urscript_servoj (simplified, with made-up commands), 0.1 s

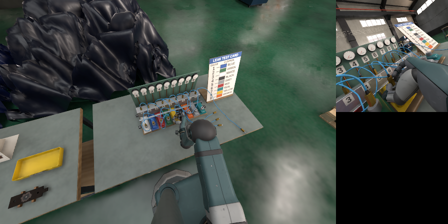R joints -78 76 102 -82 70, 157 614 866, -39 88 -28, 87 45 21, 12, tips 19 27 106, 18 66 108, 6 43 71. Torso joints 708. Base. Head 70 60. Camera -38 236 1643, 17 47 -87, 94 -34 0
servoj([-1.3545, 1.3180, 1.7875, -1.4373, 1.2298])
rq_move(224)
set_thumb([0.019, 0.027, 0.106])
set_index([0.018, 0.066, 0.108])
set_middle([0.006, 0.043, 0.071])
set_torso([0.708])
set_base([0.000, 0.000, 0.0000])
set_head([1.2264, 1.0464])

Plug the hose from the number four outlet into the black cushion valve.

servoj([-1.3244, 1.2749, 1.8879, -1.4934, 1.2208])
rq_move(222)
set_thumb([0.018, 0.027, 0.106])
set_index([0.018, 0.066, 0.107])
set_middle([0.006, 0.044, 0.074])
set_base([0.000, 0.000, 0.0007])
